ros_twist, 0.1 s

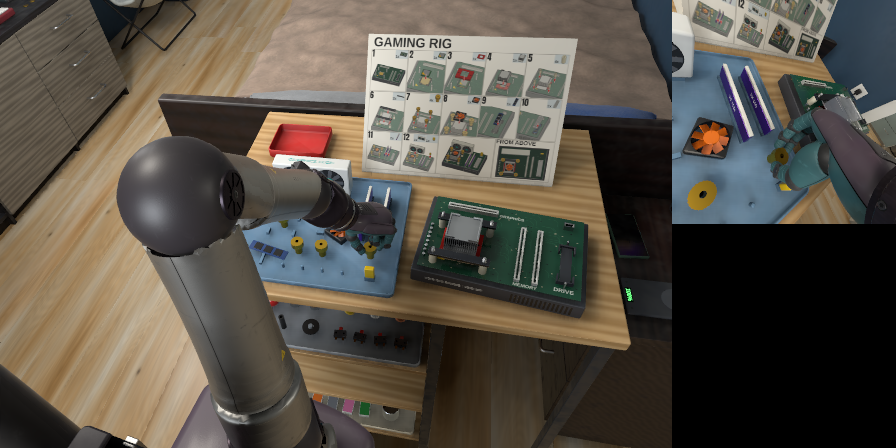R 467 5 51, 0 0 -100, 73 -69 0, 17, tips 15 29 124, 23 60 125, 6 61 125, -10 40 58, -21 40 53. Base. Camera -109 -193 774, 62 28 -73, 33 -94 -8

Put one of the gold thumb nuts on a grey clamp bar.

twist: {linear: {x: 0.000, y: 0.000, z: 0.000}, angular: {x: 0.00, y: 0.00, z: 0.00}}
gripper: {position: 0.002}
thumb: {thumb_x: 0.000, thumb_y: 0.000, thumb_z: 0.000}
index: {index_x: -0.004, index_y: -0.011, index_z: 0.003}
middle: {middle_x: 0.000, middle_y: 0.000, middle_z: 0.000}
ring: {ring_x: 0.000, ring_y: 0.000, ring_z: 0.000}
little: {little_x: 0.000, little_y: 0.000, little_z: 0.000}
cmd_vel: {linear: {x: 0.000, y: 0.000}, angular: {z: 0.00}}
